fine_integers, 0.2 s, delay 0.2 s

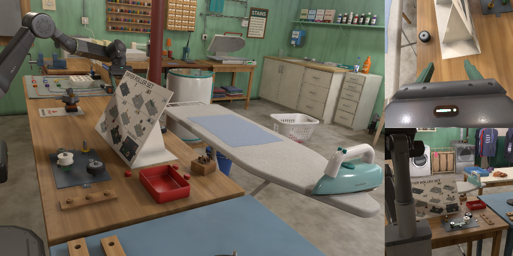R 681 35 159, -2 -61 -79, -100 2 1, 76. Base. Camera 242 -1345 501, 49 80 -34, 87 -49 9
68057,3518,15878,18208,-18500,6153,7572,0,0,0

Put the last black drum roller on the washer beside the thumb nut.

76279,-1518,16810,18231,-18510,6249,7572,-3,-8,0
